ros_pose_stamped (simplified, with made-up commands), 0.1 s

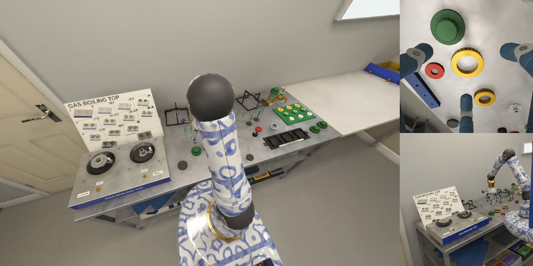R 474 -24 983, 0 0 -100, 59 -80 0, 86, tips 0 -51 147, 44 26 147, -44 26 147. Base. Camera 13 128 1595, 61 -19 -77, -31 -95 0
pose: {position: {x: 0.4739, y: -0.0238, z: 0.9828}, orientation: {x: 0.950, y: 0.313, z: 0.000, w: 0.001}}
gripper: {position: 0.0862}
thumb: {thumb_x: 0.0000, thumb_y: -0.0509, thumb_z: 0.1468}
index: {index_x: 0.0444, index_y: 0.0259, index_z: 0.1469}
middle: {middle_x: -0.0440, middle_y: 0.0255, middle_z: 0.1468}
base: {forward: 0.0000, left: 0.0000, turn_left: 0.000}

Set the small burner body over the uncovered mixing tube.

gripper: {position: 0.0868}
thumb: {thumb_x: 0.0000, thumb_y: -0.0505, thumb_z: 0.1469}
index: {index_x: 0.0447, index_y: 0.0261, index_z: 0.1469}
middle: {middle_x: -0.0437, middle_y: 0.0257, middle_z: 0.1467}
base: {forward: -0.0006, left: -0.0505, turn_left: -0.002}
